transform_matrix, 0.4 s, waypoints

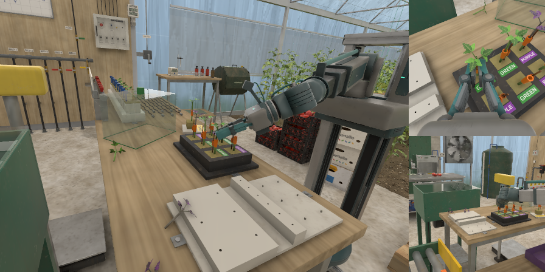R 777 73 973, 74 -44 -50, -50 -86 1, 4. Camera 1099 543 1174, -46 -81 -35, -88 47 7
matrix: 0.438 -0.504 0.745 0.777 -0.249 -0.864 -0.438 0.073 0.864 0.006 -0.504 0.973; gripper: 0.004

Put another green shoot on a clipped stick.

matrix: 0.438 -0.504 0.744 0.777 -0.250 -0.864 -0.438 0.073 0.863 0.006 -0.504 0.973; gripper: 0.011
